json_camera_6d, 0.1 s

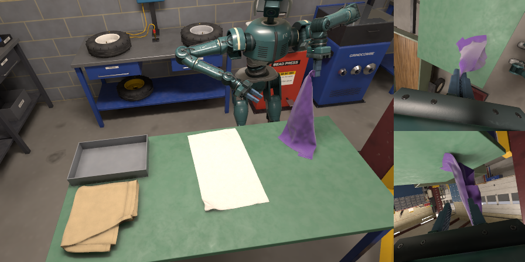R 338 -179 1343, 79 57 -21, 57 -58 58, 37. L 556 -266 1134, 11 92 36, -15 -35 93, 3. Base. Camera 1823, -5 -73 -69
{"right": {"position": [0.338, -0.179, 1.343], "rotation": [-0.207, 0.577, 0.790, 0.574, -0.582, 0.576], "gripper": 0.037}, "left": {"position": [0.556, -0.266, 1.134], "rotation": [-0.983, 0.157, -0.100, -0.149, -0.347, 0.926], "gripper": 0.003}, "base": [0.000, 0.000, 0.000]}

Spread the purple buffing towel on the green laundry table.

{"right": {"position": [0.339, -0.180, 1.349], "rotation": [-0.173, 0.606, 0.776, 0.567, -0.583, 0.582], "gripper": 0.037}, "left": {"position": [0.554, -0.266, 1.136], "rotation": [-0.978, 0.166, -0.126, -0.178, -0.347, 0.921], "gripper": 0.001}, "base": [0.000, 0.000, 0.000]}
